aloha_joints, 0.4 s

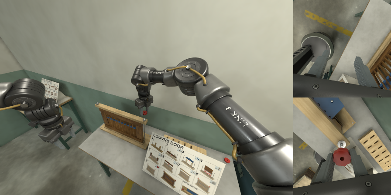R joints 108 -6 -123 57 -69 33 124, 626 -47 381, 0 0 -100, 51 -86 0, 33. L joints 119 49 -121 118 -74 12 -133, 460 350 384, 0 0 -100, 94 -33 0, 54. Torso joints 942. Base. Camera 138 -11 837, 82 -9 -56, -11 -99 0
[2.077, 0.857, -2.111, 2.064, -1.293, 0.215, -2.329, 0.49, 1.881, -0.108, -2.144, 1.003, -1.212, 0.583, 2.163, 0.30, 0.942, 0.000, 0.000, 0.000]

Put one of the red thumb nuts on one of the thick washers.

[2.077, 0.855, -2.111, 2.062, -1.293, 0.216, -2.329, 0.49, 1.850, -0.109, -2.145, 0.998, -1.198, 0.557, 2.168, 0.00, 0.942, 0.000, 0.000, 0.000]
